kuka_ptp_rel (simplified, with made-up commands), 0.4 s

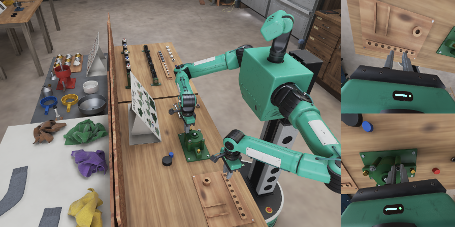R joints 67 22 -79 109 70 -98 77, 487 -21 103, 0 0 -100, 10 -100 0, 12. L joints 112 78 -122 132 -94 79 -123, 403 358 157, -1 0 -100, 5 -100 0, 24. Torso joints 692. Base. Camera 818 1016 1083, -17 -76 -62, -98 22 1

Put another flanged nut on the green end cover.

R: PTP_REL {A1 -1.80, A2 -0.36, A3 2.14, A4 -0.31, A5 -0.97, A6 -1.79, A7 46.69}
R: GRIP(0.1)
L: PTP_REL {A1 0.00, A2 -0.07, A3 0.01, A4 -0.03, A5 0.04, A6 0.01, A7 0.03}
